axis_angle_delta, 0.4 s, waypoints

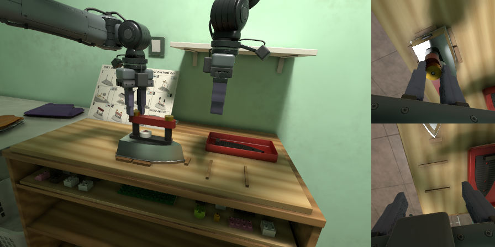R 298 -185 215, 0 0 -100, 100 3 0, 94. L 316 62 163, 0 0 -100, 83 -55 0, 26. Base. Camera -204 -221 321, 92 22 -31, 25 -97 7

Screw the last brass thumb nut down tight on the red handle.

right position: 0.0 0.0 0.0
left position: 0.0 0.0 0.1; rotation: -0.01 0.00 -1.00 50.4; gripper: 0.0
base: 0.0 0.0 0.0
